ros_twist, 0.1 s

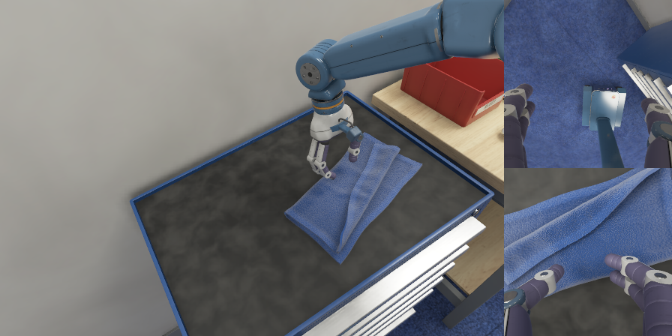R 488 -565 1020, -21 14 -97, 71 71 -5, 52, tips 0 -38 146, 12 28 147, -12 35 147. L 661 225 1215, 1 0 -100, 0 -100 0, 126, tips 0 75 145, 12 -74 147, -12 -74 147. Camera 484 -80 1584, 26 -60 -76, -96 -25 -13

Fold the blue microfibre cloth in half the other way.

right_twist: {linear: {x: 0.000, y: 0.000, z: 0.000}, angular: {x: 0.00, y: 0.00, z: 0.00}}
right_gripper: {position: 0.032}
right_thumb: {thumb_x: 0.000, thumb_y: 0.038, thumb_z: 0.000}
right_index: {index_x: 0.000, index_y: 0.000, index_z: 0.000}
right_middle: {middle_x: 0.000, middle_y: -0.044, middle_z: 0.000}
left_twist: {linear: {x: 0.000, y: 0.000, z: 0.000}, angular: {x: 0.00, y: 0.00, z: 0.00}}
left_gripper: {position: 0.126}
left_thumb: {thumb_x: 0.000, thumb_y: 0.000, thumb_z: 0.000}
left_index: {index_x: 0.000, index_y: 0.000, index_z: 0.000}
left_middle: {middle_x: 0.000, middle_y: 0.000, middle_z: 0.000}
